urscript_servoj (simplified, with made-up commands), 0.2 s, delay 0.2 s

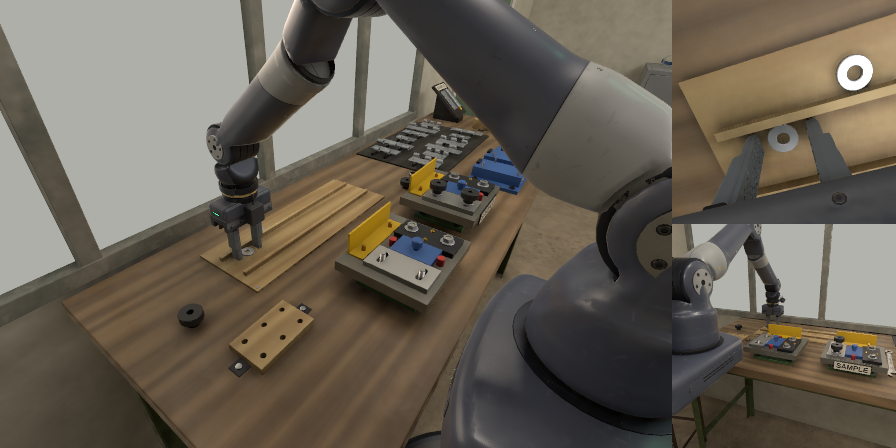R joints 1 67 63 1 50 -1, 624 -8 12, 1 1 -100, -2 -100 -1, 41. Torso joints 535. Base. Camera 157 352 438, 48 -69 -54, -81 -58 2
servoj([0.0191, 1.1681, 1.0983, 0.0118, 0.8670, -0.0107])
rq_move(160)
set_torso([0.535])
set_base([0.000, 0.000, 0.0000])

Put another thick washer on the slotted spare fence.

servoj([0.0181, 1.1719, 1.0962, 0.0117, 0.8669, -0.0097])
rq_move(252)
